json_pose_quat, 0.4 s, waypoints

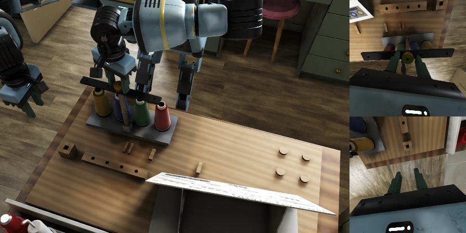R 573 -180 233, 0 0 -100, 100 3 0, 33. L 444 24 260, 0 -2 -100, -29 -96 2, 41. Base. Camera 985 360 966, -56 -17 -81, -30 95 0
{"right": {"position": [0.573, -0.180, 0.233], "rotation": [0.001, -0.698, -0.716, -0.001], "gripper": 0.033}, "left": {"position": [0.444, 0.024, 0.260], "rotation": [0.008, 0.989, -0.148, 0.000], "gripper": 0.041}, "base": [0.000, 0.000, 0.000]}

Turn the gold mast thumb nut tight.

{"right": {"rotation": [0.002, -0.699, -0.715, -0.001]}, "left": {"position": [0.444, 0.023, 0.262], "rotation": [0.006, 0.959, 0.283, -0.005]}}
